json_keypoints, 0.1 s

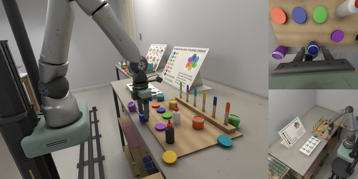R 394 -97 49, 0 0 -100, 6 -100 0, 60. Base. Camera 208 -686 383, 24 91 -33, 95 -29 -11
{"arm": {"points": [394.1, -96.8, 169.0, 391.4, -57.0, 48.9, 396.4, -136.7, 49.0]}, "base": [0.0, 0.0, 0.000]}

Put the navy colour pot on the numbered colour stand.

{"arm": {"points": [393.8, -96.6, 159.0, 391.3, -57.0, 38.9, 396.4, -136.7, 39.1]}, "base": [0.0, 0.1, 0.000]}
